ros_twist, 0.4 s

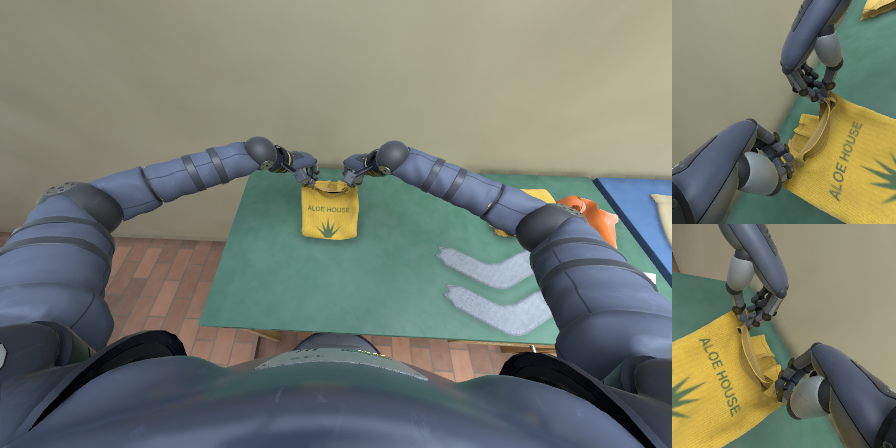R 595 -22 941, 5 4 -100, 82 57 6, 0, tips 16 48 120, 21 55 125, 4 56 125, -12 52 122, -27 53 109. L 596 113 940, 5 -5 -100, -82 57 -7, 0, tips 17 -45 122, 22 -58 125, 4 -56 124, -13 -53 122, -28 -54 109. Base. Head 3 58. Camera 119 4 1470, 53 3 -85, 5 -100 0

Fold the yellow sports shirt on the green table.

right_twist: {linear: {x: 0.107, y: 0.004, z: -0.044}, angular: {x: 0.00, y: 0.00, z: 0.00}}
right_gripper: {position: 0.000}
right_thumb: {thumb_x: 0.000, thumb_y: 0.000, thumb_z: 0.000}
right_index: {index_x: 0.000, index_y: 0.000, index_z: 0.000}
right_middle: {middle_x: 0.000, middle_y: 0.000, middle_z: 0.000}
right_ring: {ring_x: 0.000, ring_y: 0.000, ring_z: 0.000}
right_little: {little_x: 0.000, little_y: 0.000, little_z: 0.000}
left_twist: {linear: {x: 0.107, y: 0.004, z: -0.042}, angular: {x: 0.00, y: 0.00, z: 0.00}}
left_gripper: {position: 0.000}
left_thumb: {thumb_x: 0.000, thumb_y: 0.000, thumb_z: 0.000}
left_index: {index_x: 0.000, index_y: 0.000, index_z: 0.000}
left_middle: {middle_x: 0.000, middle_y: 0.000, middle_z: 0.000}
left_ring: {ring_x: 0.000, ring_y: 0.000, ring_z: 0.000}
left_little: {little_x: 0.000, little_y: 0.000, little_z: 0.000}
cmd_vel: {linear: {x: 0.000, y: 0.000}, angular: {z: 0.000}}
head: {pan: 0.00, tilt: 0.00}
